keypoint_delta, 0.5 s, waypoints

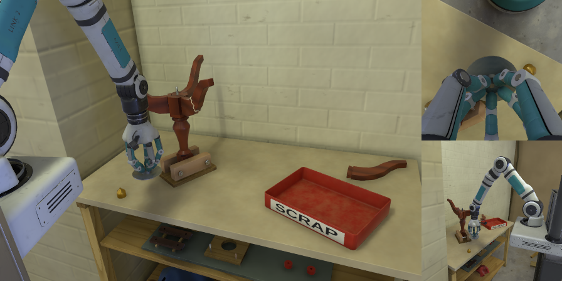R -239 511 940, 0 100 0, -61 0 80, 17, tips 0 -16 144, 17 -6 146, 11 14 145, -10 12 145, -16 -6 146. Base. Camera 626, -3 42 90, 100 8 0

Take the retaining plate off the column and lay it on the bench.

R500545500492501511509501488t500512493i479508486m487483486r513482486l521508486
